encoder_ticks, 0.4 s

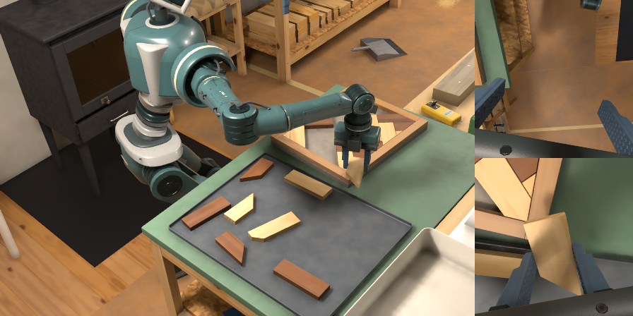R joints 60 106 -62 94 -83 89 -50, 288 -604 89, -1 -1 -100, 65 -76 0, 43. L joints 128 10 -96 78 -53 99 -111, 417 -6 300, 0 0 -100, 0 100 0, 110. Torso joints 327. Base. Camera -505 -1576 1125, 33 71 -62, 87 -48 -9
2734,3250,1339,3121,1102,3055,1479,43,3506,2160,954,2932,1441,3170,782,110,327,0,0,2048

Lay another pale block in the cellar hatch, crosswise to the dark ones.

2713,3220,1366,3365,1088,3034,1584,38,3505,2160,954,2932,1440,3169,782,110,327,0,0,2048
